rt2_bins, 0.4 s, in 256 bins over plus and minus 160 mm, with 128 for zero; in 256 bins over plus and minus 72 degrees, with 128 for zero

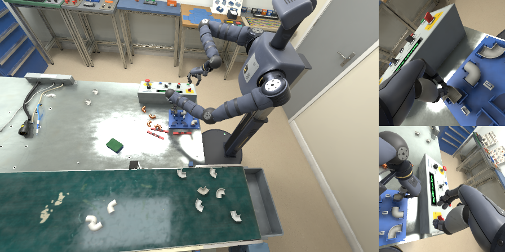R 399 -105 276, -1 1 -100, 91 -42 -1, 31, tips 15 24 125, 24 70 126, 7 70 125, -10 40 66, -21 40 59. L 514 -44 65, 2 15 -99, 22 96 15, 0, tips 15 -39 124, 16 -53 125, 7 -44 70, -10 -41 62, -21 -39 56. Base. Camera 506 752 1011, -9 -56 -83, -99 -2 13

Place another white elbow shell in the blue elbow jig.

0 128 128 128 128 128 128 173 128 128 128 128 128 128 128 128 128 128 128 128 128 128 128 128 127 110 128 129 130 255 128 127 128 128 128 128 128 128 127 128 128 128 128 127 127 128 128 128
